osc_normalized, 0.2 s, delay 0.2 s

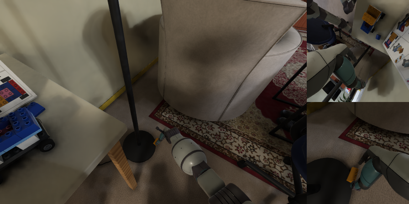R 793 -107 62, -5 47 -88, 80 -52 -32, 50, tips 22 10 153, 21 106 155, 8 54 93. L 613 270 1044, 90 -3 -44, 36 63 69, 53, tips 22 -8 153, 21 -108 154, 9 -54 93. Base. Head -6 49. Camera 309 -8 1058, 66 -7 -75, -10 -99 0

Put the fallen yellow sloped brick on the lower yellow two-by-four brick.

[0.001, 0.025, -0.049, 0.000, 0.000, 0.000, 0.16, 0.000, 0.000, 0.000, 0.000, 0.000, 0.000, 0.000, 0.000, 0.000, 0.000, 0.000, 0.000, 0.000, 0.000, 0.000, 0.10, 0.000, 0.000, 0.000, 0.000, 0.000, 0.000, 0.000, 0.000, 0.000, 0.000, 0.000, 0.000, 0.000, 0.000]
